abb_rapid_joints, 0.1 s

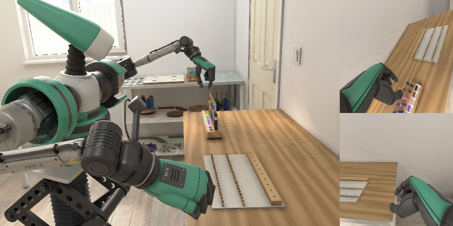R joints -32 87 51 98 117 -57 14, 512 -388 211, 1 60 -80, 100 -3 -1, 13, tips 15 27 124, 15 67 126, 6 44 74, -10 41 66, -21 39 60. L joints 96 102 -64 104 108 -75 -19, 427 470 251, 0 0 -100, -92 39 0, 12, tips 15 -28 124, 15 -66 125, 6 -44 74, -10 -40 66, -21 -39 60. Torso joints 200. Base. Camera 603 -880 522, -24 93 -28, 97 24 -5
T_ROB_R: MoveAbsJ [-32.3,86.8,51.4,97.8,117.5,-57.0,13.6], vmax, fine, tool0;
T_ROB_R: g_MoveTo 13.4;
T_ROB_R: Set_thumb [15.3,26.9,124.3];
T_ROB_R: Set_index [15.4,66.7,125.6];
T_ROB_R: Set_middle [6.5,43.8,74.0];
T_ROB_R: Set_ring [-9.7,40.5,65.7];
T_ROB_R: Set_little [-21.3,39.1,59.5];
T_ROB_L: MoveAbsJ [95.6,101.8,-64.4,103.7,108.4,-75.0,-19.2], vmax, fine, tool0;
T_ROB_L: g_MoveTo 12.2;
T_ROB_L: Set_thumb [14.6,-27.8,124.1];
T_ROB_L: Set_index [15.0,-66.3,125.3];
T_ROB_L: Set_middle [5.8,-43.8,73.9];
T_ROB_L: Set_ring [-9.7,-40.4,66.2];
T_ROB_L: Set_little [-21.4,-39.0,59.9];
Set_torso [200.4];
Set_base [0.0,0.0,0.0];

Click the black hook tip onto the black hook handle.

Stop;
